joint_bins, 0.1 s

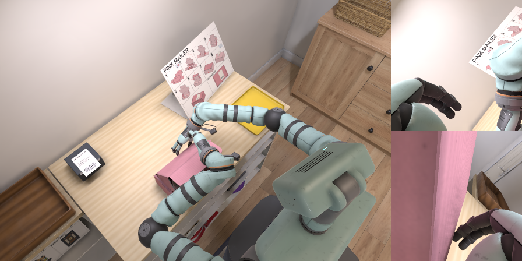R joints 63 31 -51 64 119 -68 -39, 566 -42 73, 2 17 -98, 11 98 18, 56, tips 12 5 105, 18 74 106, 3 73 106. L joints 68 26 -52 126 55 -125 112, 462 -25 269, 46 -11 -88, -86 20 -47, 56, tips 13 -5 104, 18 -74 106, 4 -73 105. Torso joints 273. Base. Camera 102 321 1131, 39 -37 -84, -71 -71 -2

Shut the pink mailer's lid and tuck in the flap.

128 128 128 129 128 128 128 179 128 128 128 128 128 128 128 128 128 123 127 123 133 122 125 132 179 128 128 128 128 128 128 128 128 128 128 128 128 128
